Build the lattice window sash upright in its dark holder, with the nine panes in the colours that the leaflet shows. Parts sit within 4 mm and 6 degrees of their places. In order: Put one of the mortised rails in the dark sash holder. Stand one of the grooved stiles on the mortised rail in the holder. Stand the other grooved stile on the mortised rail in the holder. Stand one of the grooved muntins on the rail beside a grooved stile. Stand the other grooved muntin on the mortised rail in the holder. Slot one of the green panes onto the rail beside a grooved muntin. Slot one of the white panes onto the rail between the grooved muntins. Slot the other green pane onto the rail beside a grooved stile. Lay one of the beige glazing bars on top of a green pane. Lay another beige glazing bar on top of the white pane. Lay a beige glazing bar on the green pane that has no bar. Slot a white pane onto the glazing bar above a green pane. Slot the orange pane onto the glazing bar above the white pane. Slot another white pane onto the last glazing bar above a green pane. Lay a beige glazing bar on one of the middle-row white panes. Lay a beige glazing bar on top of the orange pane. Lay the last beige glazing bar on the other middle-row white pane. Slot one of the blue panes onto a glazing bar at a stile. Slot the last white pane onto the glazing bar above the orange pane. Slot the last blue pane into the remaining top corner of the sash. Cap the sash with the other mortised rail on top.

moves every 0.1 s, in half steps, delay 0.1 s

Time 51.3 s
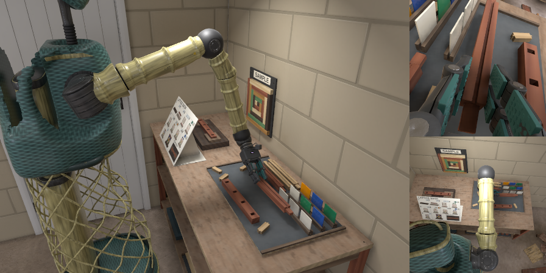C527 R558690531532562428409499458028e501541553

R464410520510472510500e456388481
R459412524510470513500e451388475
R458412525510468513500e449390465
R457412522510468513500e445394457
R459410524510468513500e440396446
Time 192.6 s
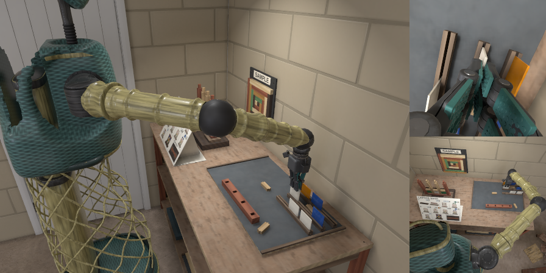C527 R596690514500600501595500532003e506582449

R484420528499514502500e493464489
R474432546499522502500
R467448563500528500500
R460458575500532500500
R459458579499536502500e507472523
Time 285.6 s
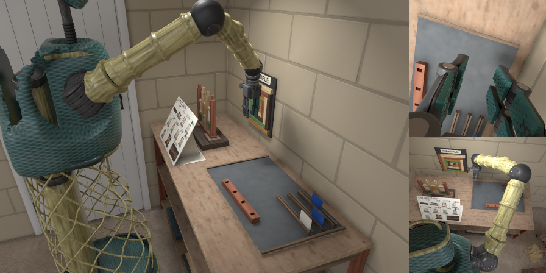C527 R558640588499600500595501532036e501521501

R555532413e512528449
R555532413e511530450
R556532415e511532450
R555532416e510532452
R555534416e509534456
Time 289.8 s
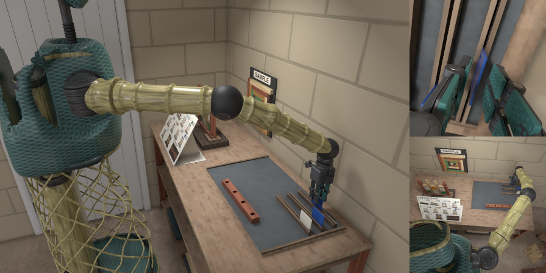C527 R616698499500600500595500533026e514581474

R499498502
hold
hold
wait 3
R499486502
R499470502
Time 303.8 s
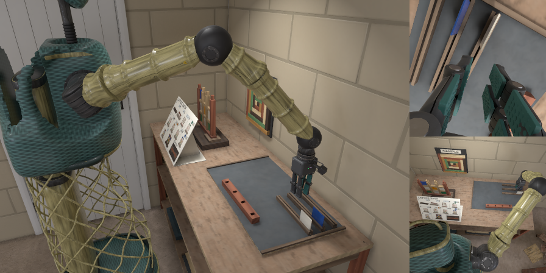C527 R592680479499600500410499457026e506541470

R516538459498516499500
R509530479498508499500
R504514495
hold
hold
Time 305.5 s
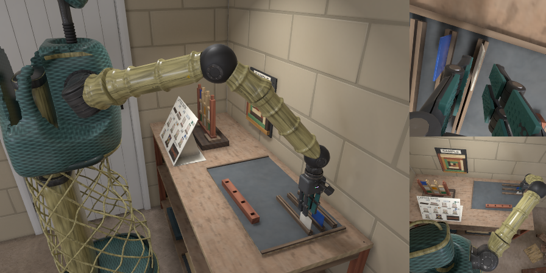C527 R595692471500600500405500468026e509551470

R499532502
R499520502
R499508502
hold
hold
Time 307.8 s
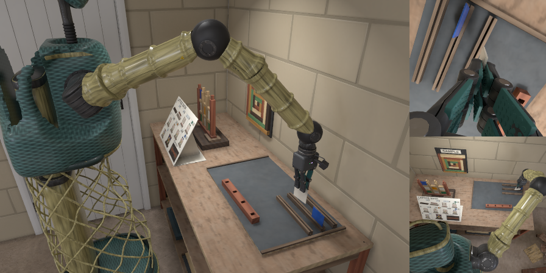C527 R588669487500600500415500447003e501529473

R460454591502462501500
R459452592500462503500
R460452591499464502500e480456522
R460452591500464500500
R459454589502462501500
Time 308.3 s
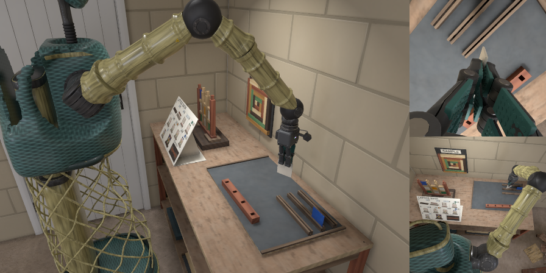C527 R577656511500600500439500421003e495515480

R460454591502462501500
R460454591500464500500e482468524
R460456591500464500500
R459458589500464503500
R460460591500462503500
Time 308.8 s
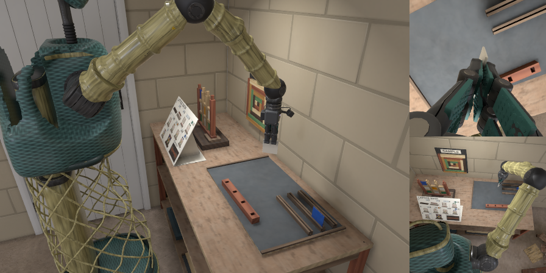C527 R566644536500600500471500404003e490506488

R461464589500462500500e490480523
R460464591500464500500e491484521
R459468589502464501500
R460470588502464501500
R461470589502464501500
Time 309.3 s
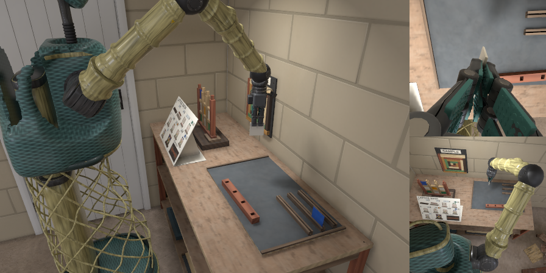C527 R555634561500600500507500400003e487501496

R460472591500464500500e498494532
R459474589500464500500
R460474588502462501500
R460472588502462501500
R460472591500464500500e499500537
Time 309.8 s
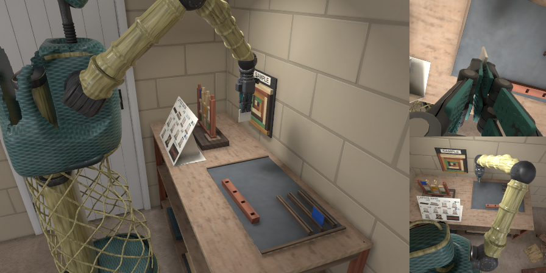C527 R543627585500600500542500409003e486499506

R460472591500464500500
R461474589502464501500
R461476586502464501500
R460478588500464500500e502508542
R459480589500464500500
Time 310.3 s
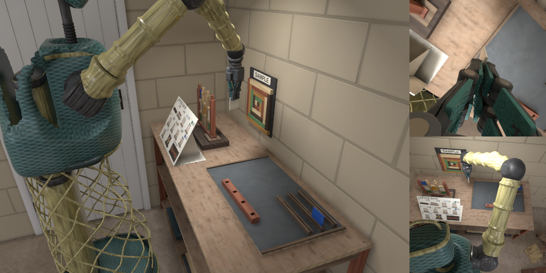C527 R532620610500600499570500429003e486500518

R460482591502462501500
R461484589502462501500
R461486589501464498500e502518552
R460490588501464498500
R459492589500464500500
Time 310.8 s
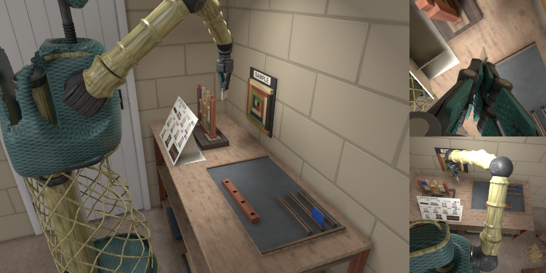C527 R521616635500600499591500459003e486504534

R460492588500464500500
R460490591502462501500e501526557
R460492588502462501500e501530557
R461492586501464498500e495528562
R460492588501464498500
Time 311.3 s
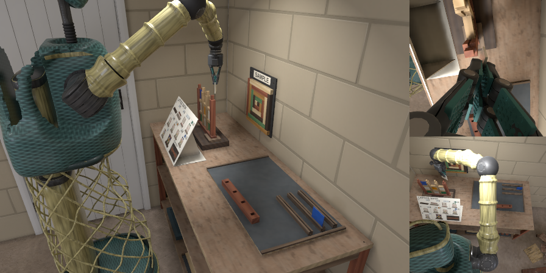C527 R510613660500600499600500493003e485511551

R459490589500464500500
R460494588500464500500
R462496585503466500500e487536563
R469506569503472500500e491536551
R476516550500478500500
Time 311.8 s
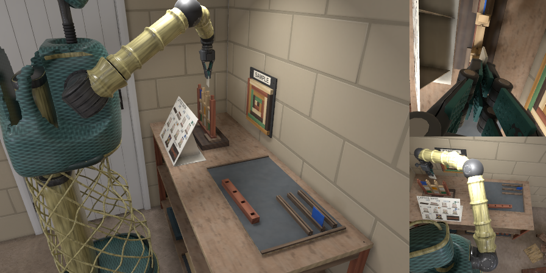C527 R500612683500600499597500526003e481520569

R487520530500486500500
R492518517503494500500
R496510505503498500500
hold
hold
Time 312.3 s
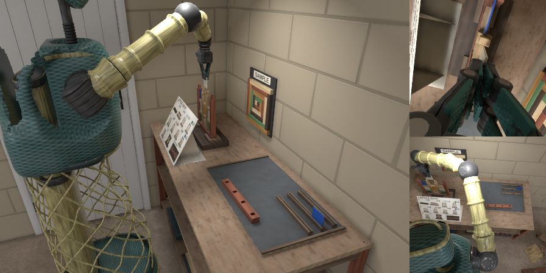C527 R498616687500600500595500532003e480524573

hold
R500508500
R500516500
R498524499
R498530499
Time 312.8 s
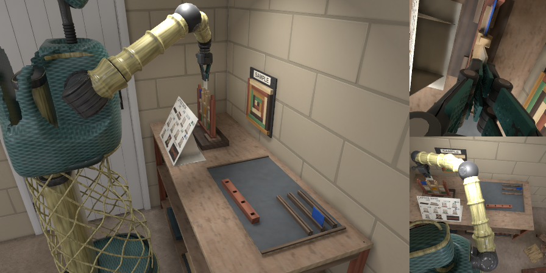C527 R497619687500600500595500532003e481525574

R500532500
R500532500
R500536500e509520505
R500542500e511524506
R500550500e508524509
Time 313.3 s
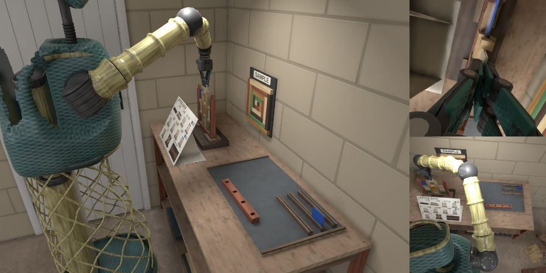C527 R497630687500600500595500532003e483530576

R500554500e507526511
R498552499e507526511
R500544500
R500528500
R498514499
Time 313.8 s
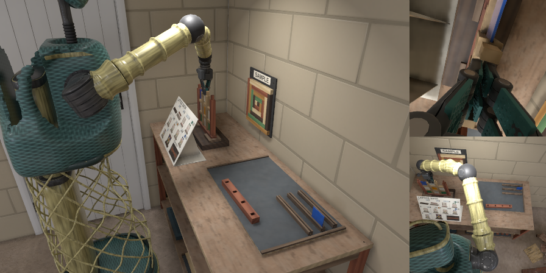C527 R498643687500600500595500532003e484536578

R498504499
hold
R500500500
hold
hold
hold
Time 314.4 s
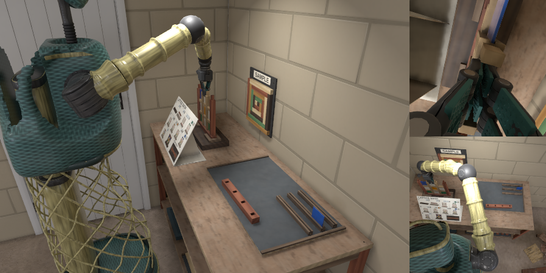C527 R497643687500600500595500532003e484536578

hold
R500500497
hold
hold
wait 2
R500500500500500500520
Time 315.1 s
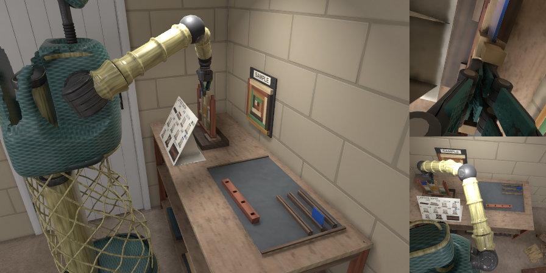C527 R497643687500600500595500532003e484536578

hold
hold
hold
hold
hold
R500476500
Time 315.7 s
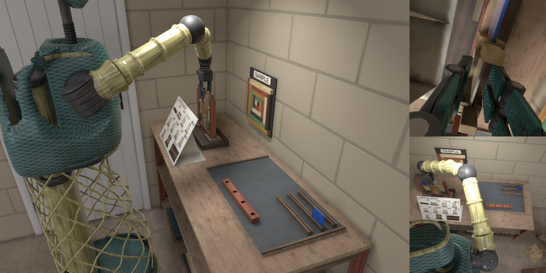C527 R497643687500600500595500532026e484536578

R501452498
R505434486
R511430473e505462464
R524442453e515464448
R537462433e522466436
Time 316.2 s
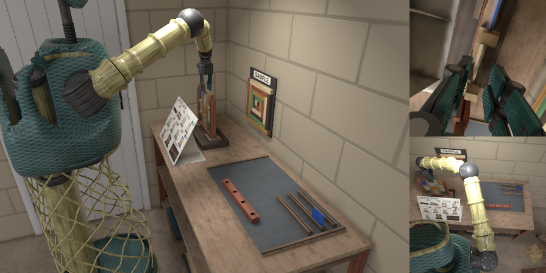C527 R499629683500600500595500532026e485526570

R544478418e528472425
R548488408e530476419
R548494406e528480418
R548494406e525482418
R550498407e524486420
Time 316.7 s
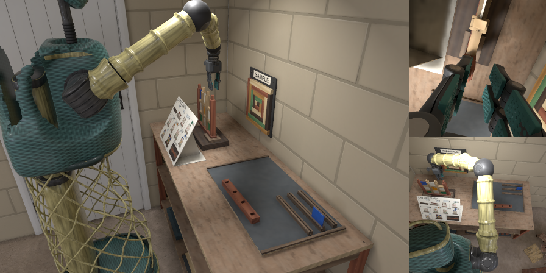C527 R512624659500600500595500532026e493519547

R548504408e523492422
R547510407e522498423
R548514408e519500424
R547518410e516502427
R547520410e515506428
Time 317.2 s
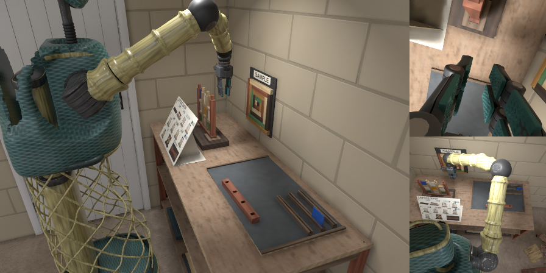C527 R526627633500600500595500532026e498518525

R548524408e515510428
R547526410e514512430
R546528409e513514431
R546526409e511516430
R546526409e508516431
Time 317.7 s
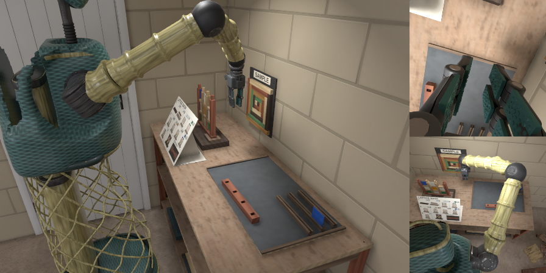C527 R539634607500600500595500532026e502522505

R547526410e506518434
R548528408e505520435
R548528408e503520434
R547528410e503522437
R546528412e501524440
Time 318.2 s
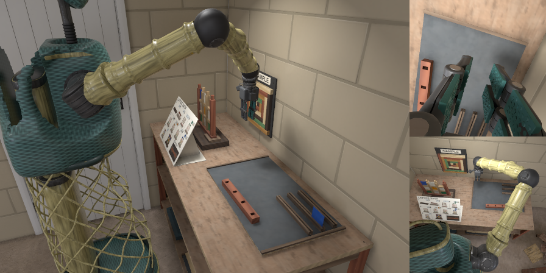C527 R553642582500600500595500532026e504528486

R547528410e498524440
R547526410e497524442
R547526410e497524445
R546528409e496526446
R547528410e496528449
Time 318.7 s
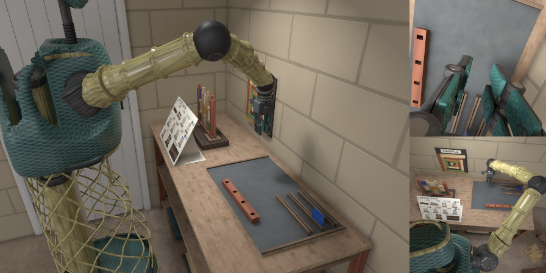C527 R566649556500600500595500532026e503535470

R546530412e495530451
R546532412e496530456
R546532412e496532459
R546532412e497532462
R544536410e497534465
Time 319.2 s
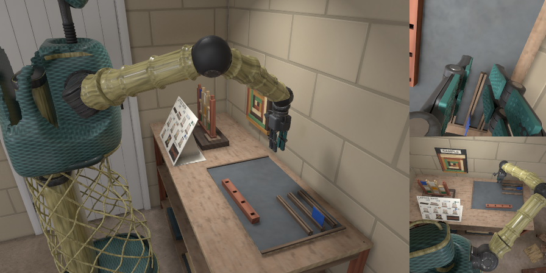C527 R580658531499600500595501532026e503545457

R545536413e498534470
R545536413e498536473
R545536413e500540474
R545536413
R545536413
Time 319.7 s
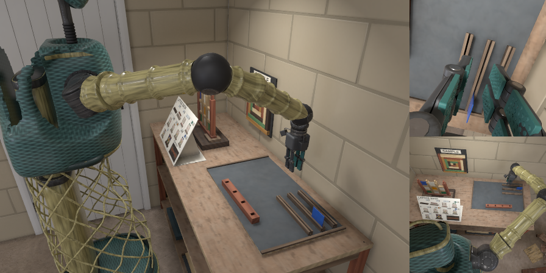C527 R593669506499600500595501532026e503556450

R543538415
R543538415
R543538415e505550491
R538540428
R529544444
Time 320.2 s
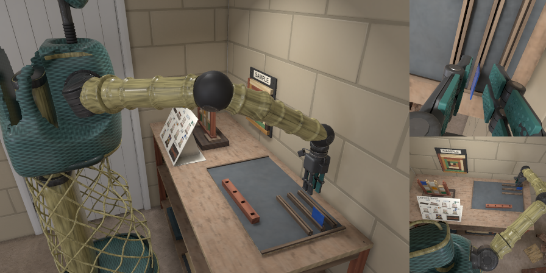C527 R605680482499600500595501532026e504568448

R519538466
R509528485
R502512497
R500502500
hold
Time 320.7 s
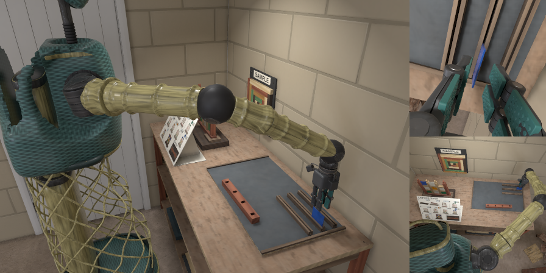C527 R609688475499600500595500532026e506574450

hold
hold
hold
R498498503
hold
R499496504
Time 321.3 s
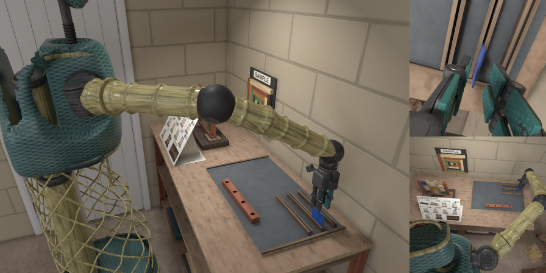C527 R609688475500600500595500532026e506574450

hold
R499498502
hold
R499506502
R499518502
R499530502
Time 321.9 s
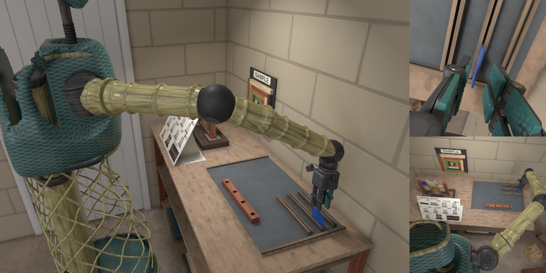C527 R609689476500600500595500532026e506575451

R498538499
R498536499
R497526500
R500512503
R499504502
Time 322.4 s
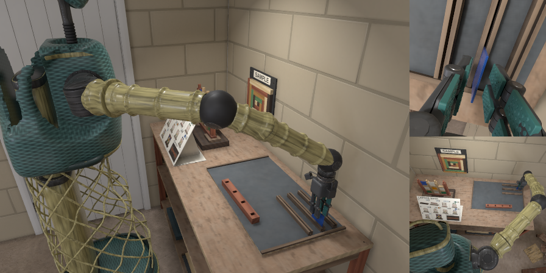C527 R609698475500600500595500532026e507580453

R499500502
hold
R499498502500500500474
hold
hold
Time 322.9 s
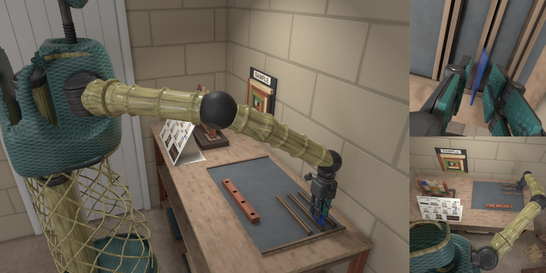C527 R609698475500600500595500532012e507580453

hold
hold
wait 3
R499486502
R499468502e493486487
R499444502
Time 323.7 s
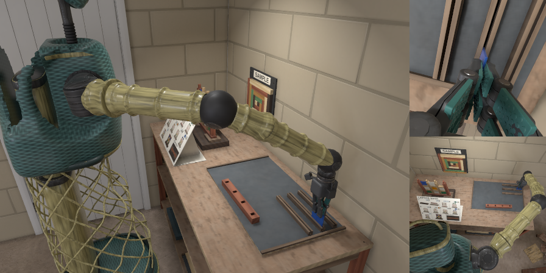C527 R609695476500600500595500532003e507578452

R496424505
R489414517
R480416535
R470428555e485450486
R462442572
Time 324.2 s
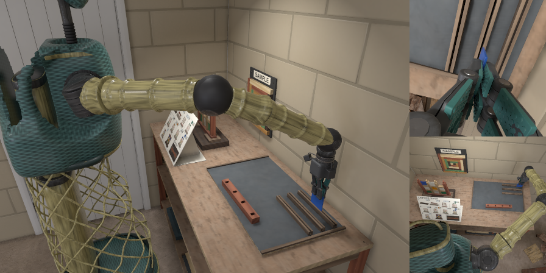C527 R605674483500600500595500532003e503564447

R455452584
R452454592
R450456593
R450456593e496460515
R452456592e496464515
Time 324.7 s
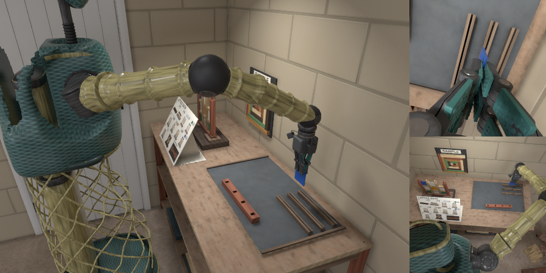C527 R592662507500600500595500532003e501550449

R450456590e497464518
R452458592
R452458592
R450458593
R450458593e501466534
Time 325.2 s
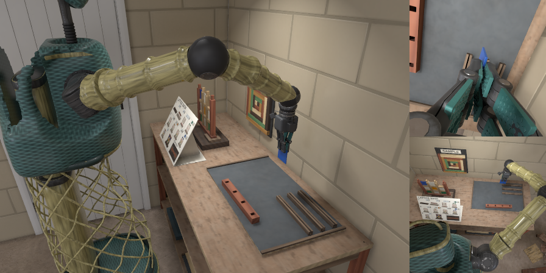C527 R579650531500600500595500532003e500539457

R450460590e503472535
R450462590e501468541
R452462592e502466547
R450462593e502468547
R450462593e500468548
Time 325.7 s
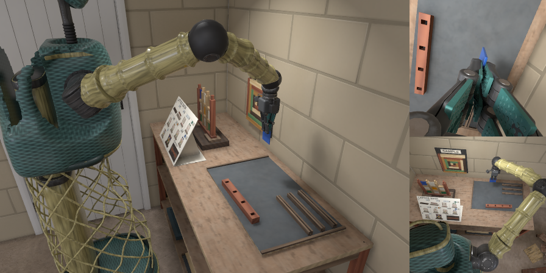C527 R565640557500600500595500532003e501530469

R449464592e500470553
R450464590e500470556
R452462592e499472557
R452462592e497472559
R449464592e496474560
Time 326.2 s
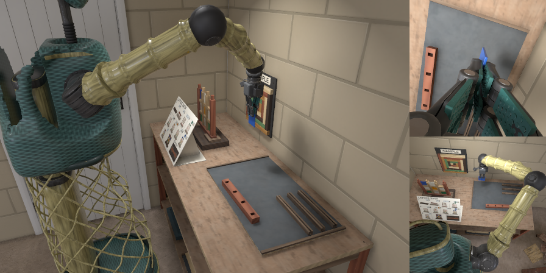C527 R551630582500600500595500532003e500522485

R449462592e495474562
R449464592e493476565
R452464592e490478565
R452464592e490480565
R450464590e488480567
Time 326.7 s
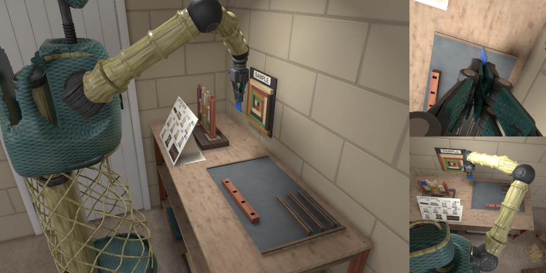C527 R537620607500600499595500532003e498515504

R449466592e487482569
R450470593e488488571
R450476593e486490573
R450480593e484494576
R449484595e483498578
